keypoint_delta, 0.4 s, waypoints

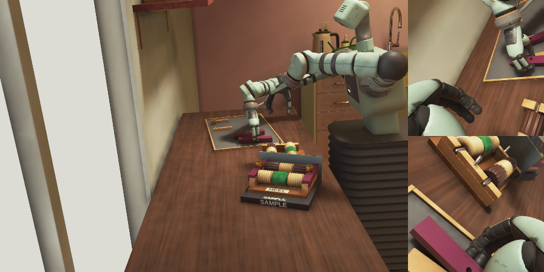R 171 594 1739, 1 99 13, -6 13 -99, 20, tips 13 23 104, 20 55 105, 5 56 105. L 240 423 1519, 0 100 0, 84 0 -55, 52, tips 13 -7 105, 18 -72 105, 3 -71 105. Base. Camera 625, -3 31 95, 100 8 0

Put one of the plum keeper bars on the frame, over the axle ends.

R500485500498501484500497515t501516495i499493499m499493498 L500500500504500498496500502t500500500i500501500m500500500 B500500500
